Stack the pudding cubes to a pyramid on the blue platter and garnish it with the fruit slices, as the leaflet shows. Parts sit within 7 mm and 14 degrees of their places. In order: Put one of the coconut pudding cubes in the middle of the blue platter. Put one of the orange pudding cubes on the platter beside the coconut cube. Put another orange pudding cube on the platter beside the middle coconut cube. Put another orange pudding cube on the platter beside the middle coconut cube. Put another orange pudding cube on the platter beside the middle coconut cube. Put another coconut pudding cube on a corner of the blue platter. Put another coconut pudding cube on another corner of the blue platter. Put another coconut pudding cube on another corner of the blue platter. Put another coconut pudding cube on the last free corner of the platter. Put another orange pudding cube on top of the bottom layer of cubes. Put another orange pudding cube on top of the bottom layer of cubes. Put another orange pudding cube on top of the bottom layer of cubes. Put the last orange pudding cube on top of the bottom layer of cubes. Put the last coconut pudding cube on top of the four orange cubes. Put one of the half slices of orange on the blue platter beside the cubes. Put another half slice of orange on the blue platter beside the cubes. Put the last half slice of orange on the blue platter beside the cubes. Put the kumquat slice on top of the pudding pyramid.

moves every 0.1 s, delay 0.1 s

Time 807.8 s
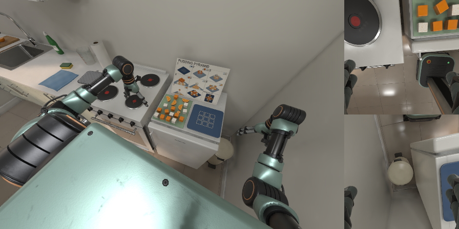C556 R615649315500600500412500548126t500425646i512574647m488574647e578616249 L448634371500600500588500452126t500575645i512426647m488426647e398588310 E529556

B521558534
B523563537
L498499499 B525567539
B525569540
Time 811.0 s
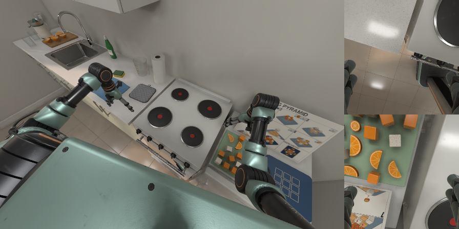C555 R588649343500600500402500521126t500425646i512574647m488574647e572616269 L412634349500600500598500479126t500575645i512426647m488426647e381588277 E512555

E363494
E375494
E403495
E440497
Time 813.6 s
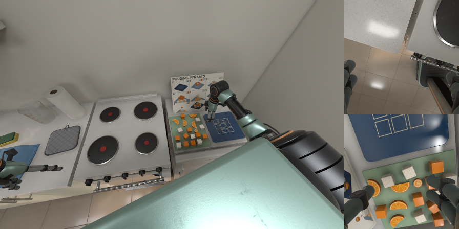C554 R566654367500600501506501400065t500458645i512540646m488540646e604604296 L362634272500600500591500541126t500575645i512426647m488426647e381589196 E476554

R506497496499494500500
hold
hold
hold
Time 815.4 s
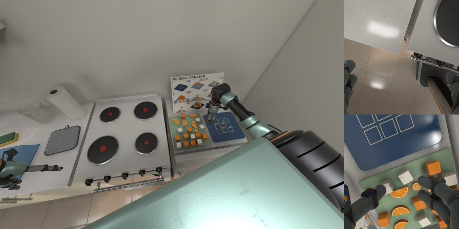C554 R565660365500600500472500404042t500471645i512530646m488530646e600609294 L362634272500600500591500541126t500575645i512426647m488426647e381589196 E476554

R494521497501536500500t500517495i500486497m500486497
R494521497500537500500t500504499i500496499m500496499
R494521497500536500500t500494502i500503501m500503501
R494521497500533500500t500490503
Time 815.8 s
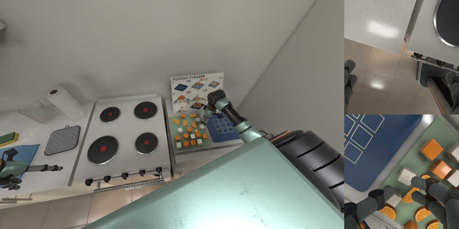C554 R562670364500600500427500431025t500480643i512522645m488522645e594614291 L362634272500600500591500541126t500575645i512426647m488426647e381589196 E476554

R495520497501529500500i500504501m500504501
R496515498501522500500
R498510499500514500500
R500504499500507500500
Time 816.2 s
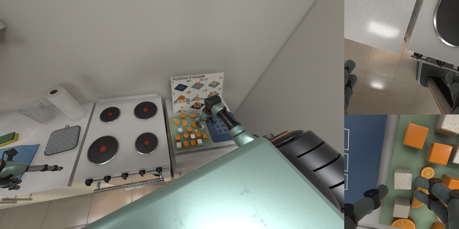C554 R560677363500600500407500463038t500472645i512527646m488527646e590617289 L362634272500600500591500541126t500575645i512426647m488426647e381589196 E476554

R501501499
hold
hold
R500508500
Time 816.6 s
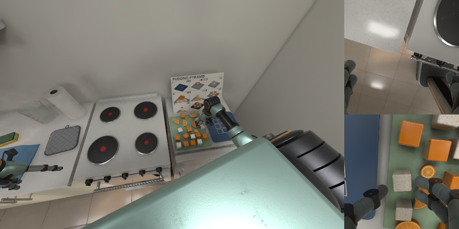C554 R560678363500600500406500466038t500472645i512527646m488527646e590617289 L362634272500600500591500541126t500575645i512426647m488426647e381589196 E476554

R499517500
R499519499
R500514499
R501507499
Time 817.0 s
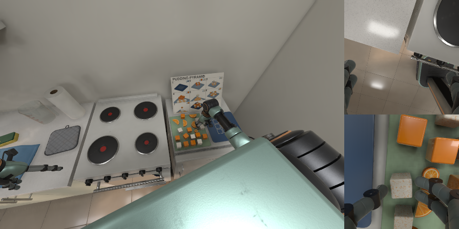C554 R560685363500600500406500466038t500472645i512527646m488527646e587619289 L362634272500600500591500541126t500575645i512426647m488426647e381589196 E476554

R501502499
hold
hold
Rt500505500i500495500m500495500
hold
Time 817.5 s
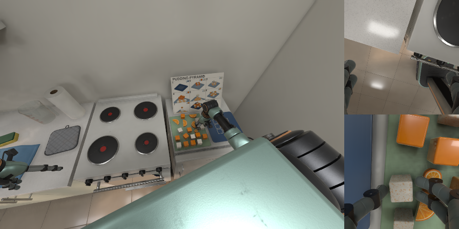C554 R560686363500600500406500466036t500473645i512526646m488526646e586619289 L362634272500600500591500541126t500575645i512426647m488426647e381589196 E476554

Rt500505500
Rt500505500i500495500m500495500
Rt500499500i500499500m500500501
Rt500503499i500498499m500498499
R501496500
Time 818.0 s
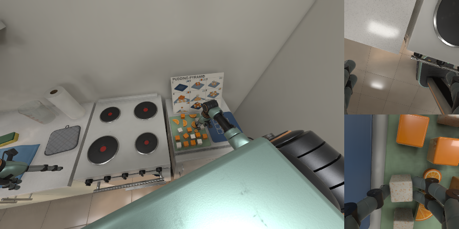C554 R560686363500600500406500466029t500476646i512522647m488522647e586619289 L362634272500600500591500541126t500575645i512426647m488426647e381589196 E476554

R501489500t500505499m500497499
R509483501i500498500
R522482502500502500500
R537485504500504500500t500503499
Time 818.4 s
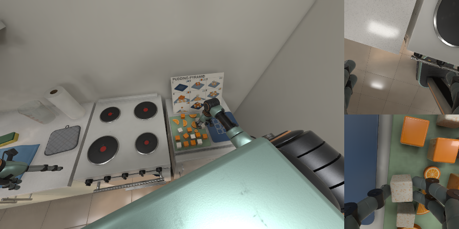C554 R564680364501600500406501467027t500478645i512522647m488522646e592616289 L362634272500600500591500541126t500575645i512426647m488426647e381589196 E476554

R548489506500506501500i500497499
R555493506500507501500
R556496507500507500500
R555499507500507500500
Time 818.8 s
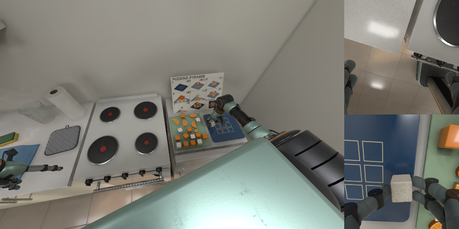C554 R584677367500600500403500476027t500478645i512522646m488522646e606605292 L362634272500600500591500541126t500575645i512426647m488426647e380589196 E476554

R551501506500506500500
R542503504500505500500
R530505503
R516505501
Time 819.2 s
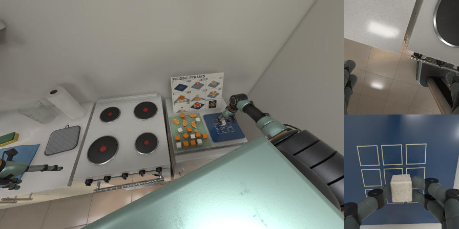C554 R602679369500600500401500483027t500478645i512521646m488522646e612598293 L362634272500600500591500541126t500575645i512426647m488426647e380589196 E476554

R506503500501501499500
hold
hold
hold
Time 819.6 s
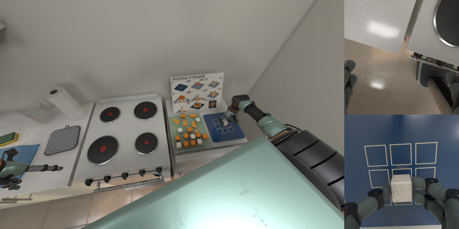C554 R603680370500600501401500484026t500478645i512521646m488522646e612598293 L362634272500600500591500541126t500575645i512426647m488426647e381589196 E476554

hold
R500499499
R499499499
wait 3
R500505499
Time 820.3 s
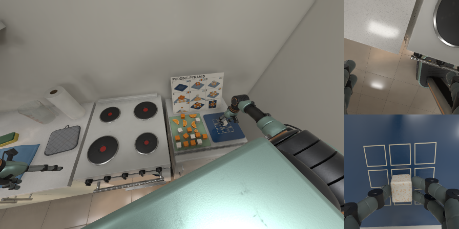C554 R603680370500600501401501484026t500478645i512521646m488522646e612599293 L362634272500600500591500541126t500575645i512426647m488426647e381589196 E476554

R500511499
R500513499
R500508500
R501504499
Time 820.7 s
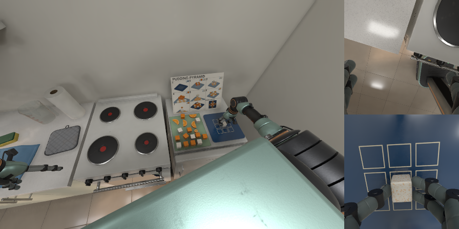C554 R603684370500600500401500484026t500478645i512521646m488522646e609601294 L362634272500600500591500541126t500575645i512426647m488426647e381589196 E476554

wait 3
Rt500502500i500499500
R500500499t500501500m500499500
Rt500499500i500501500m500501500
R500499499t500498500i500502500m500502500
R500495499t500496500i500504500m500504500
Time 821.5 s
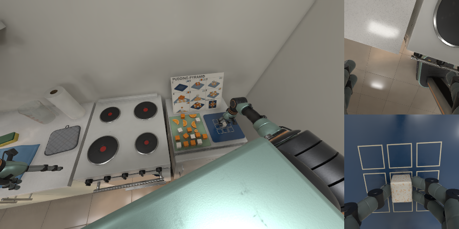C554 R603685370501600501401501484028t500477645i512522646m488522646e608602294 L362634272500600500591500541126t500575645i512426647m488426647e381589196 E476554

R500491499t500496500i500504500m500505500
R499485498
R495481497t500498500i500502500
R480481493499500501500
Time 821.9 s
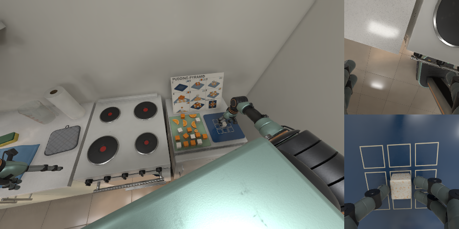C554 R603681369501600501401501484036t500473646i512526646m488527647e612599293 L362634272500600500591500541126t500575645i512426647m488426647e380589196 E476554

R463485488t500499500i500501500
R448490483499500501500
R441495480499500501500
R437497479498500501500
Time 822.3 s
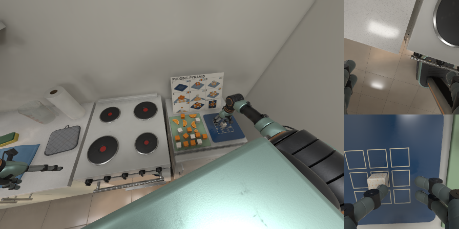C554 R586676364500600499401500484038t500472646i512527646m488527647e609603290 L362634272500600500591500541126t500575645i512426647m488426647e380589196 E476554

R437498479
R436499478499500501500
R437499478499500502500
R436499479498500502500
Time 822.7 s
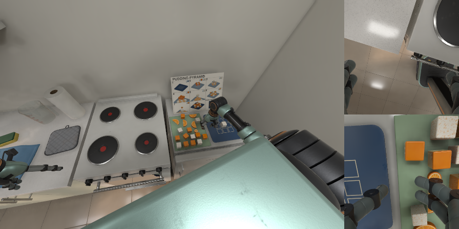C554 R560675356499600498401498484038t500472646i512527646m488527647e593617284 L362634272500600500591500541126t500575645i512426647m488426647e381589196 E476554

R436499479
R438499479499500501500
R439499479499501501500
R441501480498501501500
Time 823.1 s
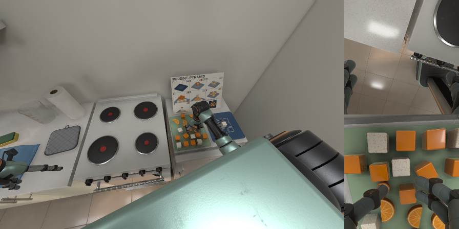C554 R534675347497600496401496484038t500472646i512527646m488527647e567627277 L362634272500600500591500541126t500575645i512426647m488426647e381589196 E476554

R448503482
R464506487
R478508492
R492505497
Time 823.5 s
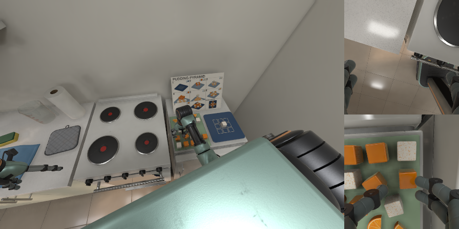C554 R515677341497600494401496485038t500472646i512527646m488527647e549628272 L362635272500600500591500541126t500575645i512426647m488426647e381589196 E476554

R499502499
hold
hold
hold
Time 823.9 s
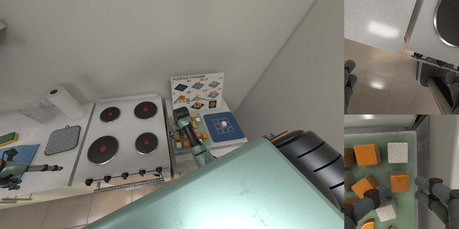C554 R513678340496600494401495485038t500472646i512527646m488527647e547628271 L362634272500600500591500541126t500575645i512426647m488426647e381589196 E476554

hold
hold
hold
hold
R503509500
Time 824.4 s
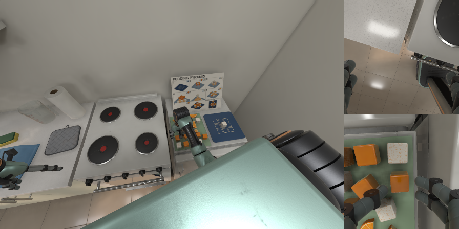C554 R513678340496600494401495485038t500472646i512527646m488527647e548628271 L362634272500600500591500541126t500575645i512426647m488426647e381589196 E476554

R503517500
R502519500
R501514500
R501508500
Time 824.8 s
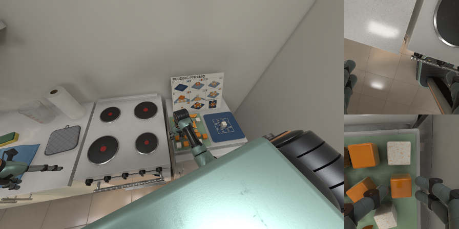C554 R513684341496600494401495485038t500472646i512527646m488527647e548628271 L362634272500600500591500541126t500575645i512426647m488426647e381589196 E476554

hold
hold
hold
R502499499t500505500i500496500m500495500
hold
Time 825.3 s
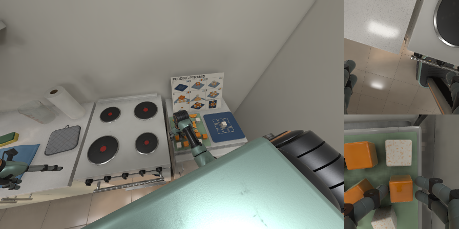C554 R513686341496600494401495485038t500472646i512527646m488527647e549628271 L362634272500600500591500541126t500575645i512426647m488426647e381589196 E476554

Rt500505500i500496500m500495500
Rt500505500i500496500m500495500
Rt500501500i500496500m500499500
Rt500503499i500499500m500498499
Rt500504498i500499499
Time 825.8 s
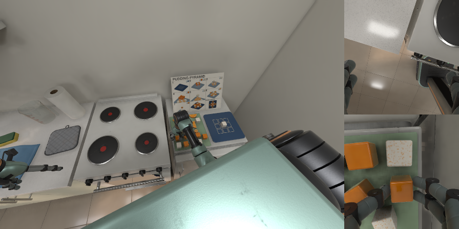C554 R513686341496600494401495485029t500477646i512523647m488523647e549628271 L362634272500600500591500541126t500575645i512426647m488426647e381589196 E476554

Ri500498499m500497499
R501495500t500504499
R501488500i500497500
R502480500
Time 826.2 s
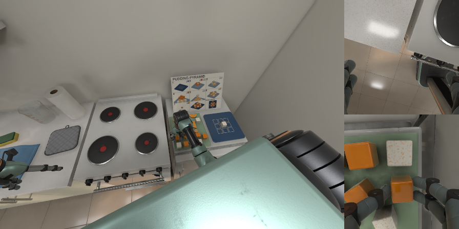C554 R513684341496600494401495485028t500478645i512523646m488522646e549628271 L362634272500600500591500541126t500575645i512426647m488426647e381589196 E476554

R504474500
R516475502
R533481506
R550489509
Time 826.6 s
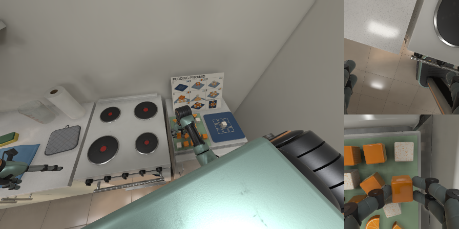C554 R520674342496600495401496485027t500478645i512522647m488522646e556628274 L362635272500600500591500541126t500575645i512426647m488426647e381589196 E476554

R560494511
R566496512
R566498512
R564499512
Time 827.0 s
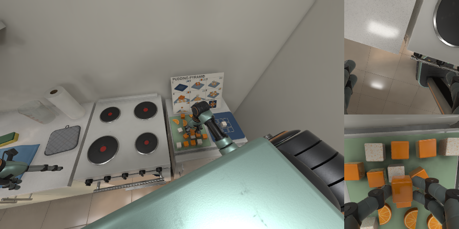C554 R542673346496600495401496485026t500479645i512522647m488522646e577625278 L362634272500600500591500541126t500575645i512426647m488426647e381589196 E476554

R564499512
R565498512
R566498512500499500500
R564498512
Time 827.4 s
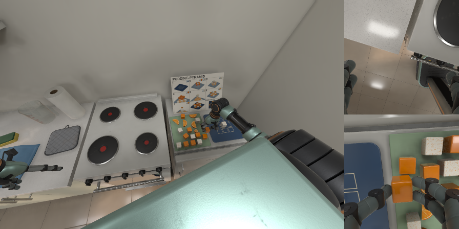C554 R572673352496600494401495484026t500479645i512522647m488522646e610604285 L362634272500600500591500541126t500575645i512426647m488426647e381589196 E476554

R564499512
R561500511
R556502510
R546504508
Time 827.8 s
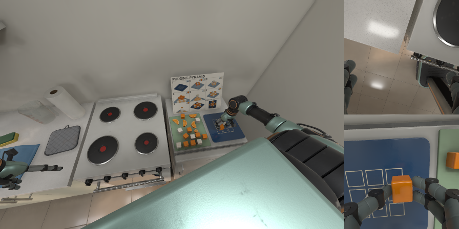C554 R597673357496600494401495484026t500479645i512522647m488522646e621588289 L362634272500600500591500541126t500575645i512426647m488426647e380589196 E476554

R530506504
R515505501
hold
R501500499
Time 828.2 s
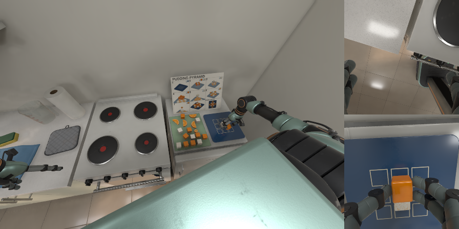C554 R605675359496600494401495484026t500479645i512522647m488522646e622587290 L362634272500600500591500541126t500575645i512426647m488426647e380589196 E476554

hold
hold
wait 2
R499499499
hold
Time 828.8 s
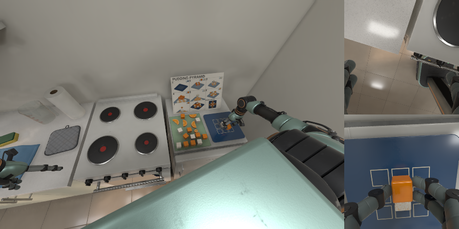C554 R605675359496600494401495484026t500479645i512522647m488522646e621587290 L362634272500600500591500541126t500575645i512426647m488426647e380589196 E476554

hold
hold
R500507499
R501514499500499500500
R501518498
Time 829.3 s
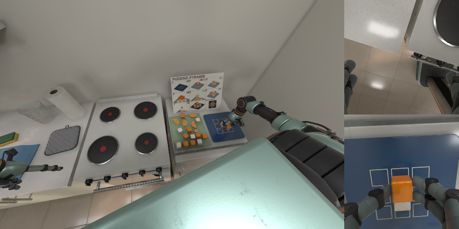C554 R605678359496600494401495484026t500479645i512522647m488522646e620591289 L362634272500600500591500541126t500575645i512426647m488426647e380589196 E476554

R501518499
R500513499
R500508499
R500503499
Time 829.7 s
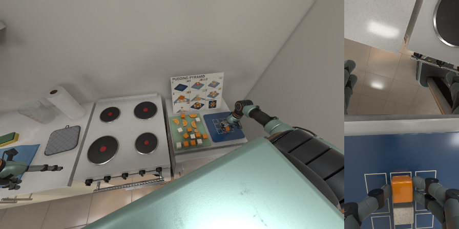C554 R605684359496600494402495483026t500479645i512522647m488522646e616596289 L362634272500600500591500541126t500575645i512426647m488426647e380589196 E476554

hold
hold
R500500499t500502500i500498499m500498500
Rt500501500i500499500m500499500
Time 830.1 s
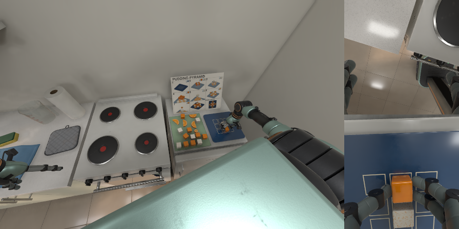C554 R605685359496600494402495483026t500479645i512522647m488522646e615596289 L362634272500600500591500541126t500575645i512426647m488426647e381589196 E476554

Rt500499500i500501500m500501500
R501499499t500498500i500503500m500503500
R501496499t500497500i500504500m500504500
R500491499t500496500i500505500m500505500
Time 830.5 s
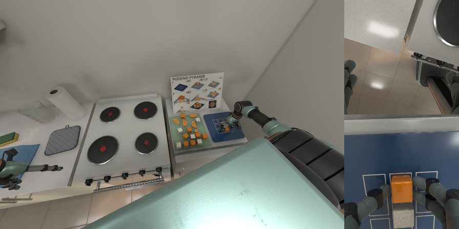C554 R605684359496600494402495483031t500476646i512524647m488524646e616596289 L362634272500600500591500541126t500575645i512426647m488426647e381589196 E476554

R499485499t500496500m500503500
R495481498500499500500t500497500
R480482495501496500500
R464485492501494500500t500499500
